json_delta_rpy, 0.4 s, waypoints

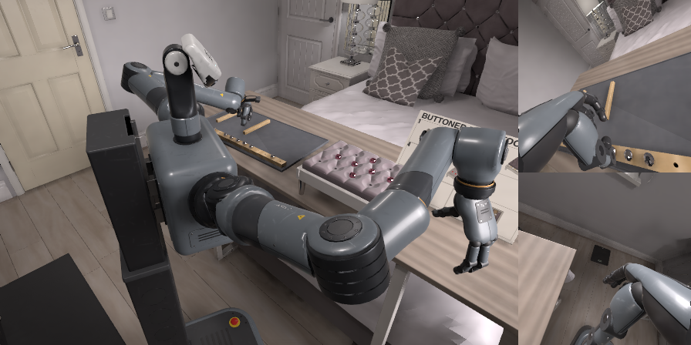R 514 -393 243, 2 45 -89, 0 -89 -45, 96, tips 17 -13 122, 29 102 125, 6 107 124, -18 107 121. L 390 550 122, 0 0 -100, -52 -86 0, 15, tips 17 -24 108, 26 -68 109, 6 -44 75, -13 -40 66. Base. Camera -55 -713 767, 31 77 -56, 92 -38 -2

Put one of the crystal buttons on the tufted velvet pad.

{"right": {"position": {"x": 0.1, "y": 0.2, "z": -0.1}, "thumb": {"thumb_x": -0.3, "thumb_y": 0.4, "thumb_z": -0.1}, "index": {"index_x": 0.6, "index_y": 3.2, "index_z": -1.9}, "middle": {"middle_x": 0.0, "middle_y": 0.0, "middle_z": -0.1}, "ring": {"ring_x": 0.5, "ring_y": 0.1, "ring_z": -0.1}}, "left": {"position": {"x": -77.2, "y": 122.8, "z": -21.9}, "rotation": {"roll": 0.3, "pitch": 0.1, "yaw": 11.5}, "grip": 0.15, "thumb": {"thumb_x": -0.1, "thumb_y": 0.5, "thumb_z": -0.3}, "index": {"index_x": -0.4, "index_y": 0.2, "index_z": -0.1}, "middle": {"middle_x": 0.0, "middle_y": -0.1, "middle_z": -0.6}, "ring": {"ring_x": 0.0, "ring_y": 0.0, "ring_z": 0.1}}}
